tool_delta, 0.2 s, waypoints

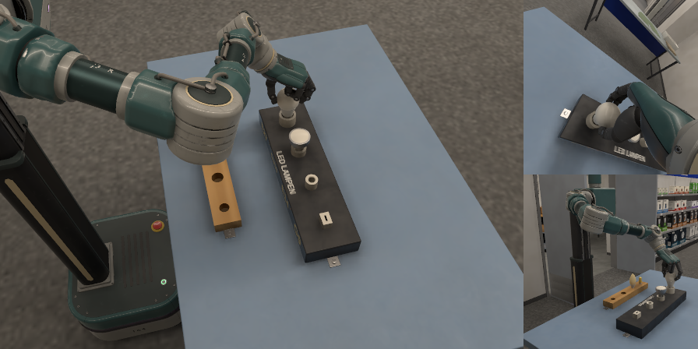R 46 745 762, 0 100 0, 99 0 15, 47, tips 16 15 125, 24 77 126, 7 77 126, -10 42 56, -22 42 51. Base. Camera 874, -2 81 59, 100 2 0

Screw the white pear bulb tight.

R500500499500499601485t500515498i499490499m500490498r500500500l500500500 B500500500
